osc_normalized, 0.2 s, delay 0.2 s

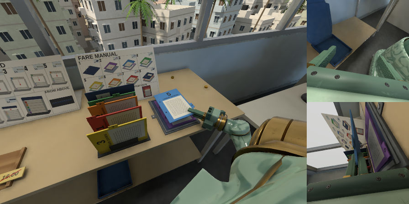R 364 -434 868, 95 32 -5, -2 -8 -100, 5. L 361 246 615, 21 -85 -48, -97 -25 1, 110. Base. Head -37 43. Camera 163 -50 1303, 58 -44 -69, -61 -80 0

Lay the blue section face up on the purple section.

[0.002, 0.000, -0.021, -0.002, 0.005, -0.001, 0.99, 0.000, 0.000, 0.000, 0.000, 0.000, 0.000, -1.00, 0.000, 0.000, 0.000, 0.000, 0.000]
